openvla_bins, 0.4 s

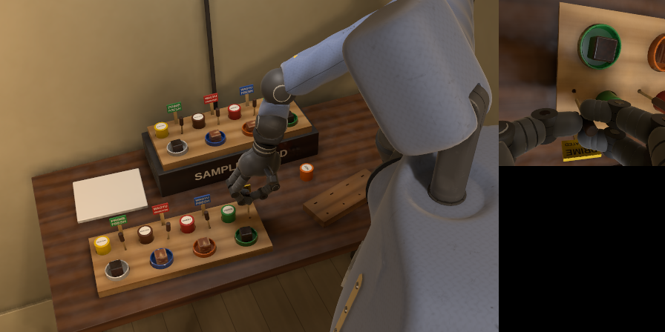R -1 89 1722, -21 73 65, -93 6 -36, 0, tips 0 -11 159, 15 7 160, -15 7 160. Base. Camera 1298, -4 -75 -66

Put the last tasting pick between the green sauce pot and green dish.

131 133 127 125 127 129 0 128 128 128 128 128 128 128 128 128 128 128 128
